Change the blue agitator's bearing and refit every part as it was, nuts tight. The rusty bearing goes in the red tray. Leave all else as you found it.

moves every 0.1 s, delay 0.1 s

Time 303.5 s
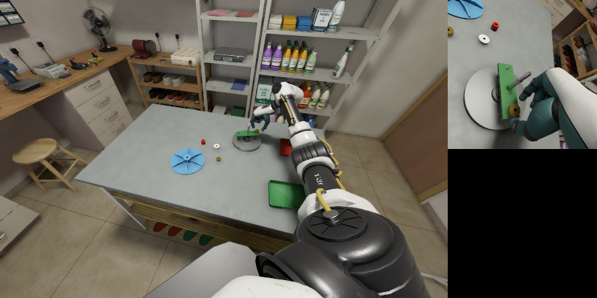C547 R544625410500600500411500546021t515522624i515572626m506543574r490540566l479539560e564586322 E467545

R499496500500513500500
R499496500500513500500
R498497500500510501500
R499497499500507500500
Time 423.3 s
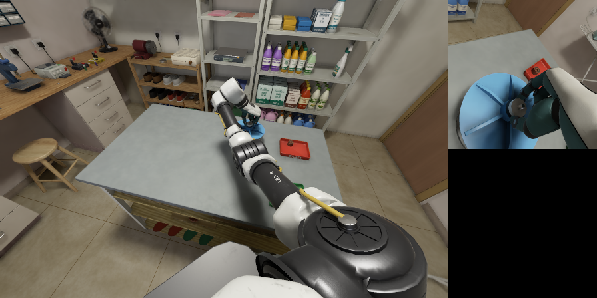C547 R532619410500600500599500513012t515528625i520565626m506544564r490541557l479541552e518585327 E467545

Rt509529489i497472488r500501499
R499497499t512528489i489471486r500501499
hold
R500497498499498500500t503519495i502481494
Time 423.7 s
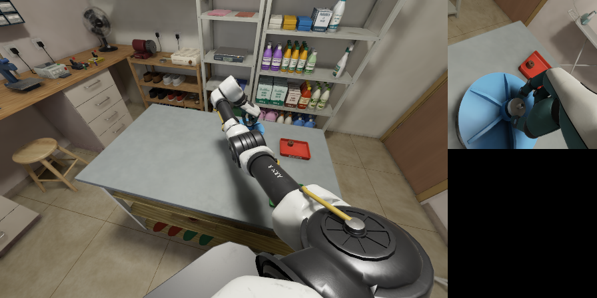C547 R532619410501600501600499503012t519528625i517565626m506545563r490542556l478542551e517580328 E467545

R500497503500495500500t492504499i508497500
R500497507500488501500t492499500i509502501r500499500
R500498506500479501500t492498499i506503500
R501498502500470500500t498494499i503506500m500500502r500499502l500499501
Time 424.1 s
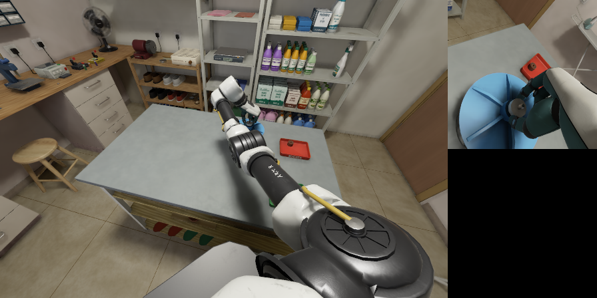C547 R532619411500600500599500510014t516526625i522567626m506545563r490543556l478542551e517581329 E467545

R501498499500461500500t500494500i497507500m500499506r500499504
R501498498500454500500i494503500r499501505l501498505
R500498497500449500500t501499500m500500506r500499506l501499504
R499497498500446500500i496499499m500500506r500500504l501498504
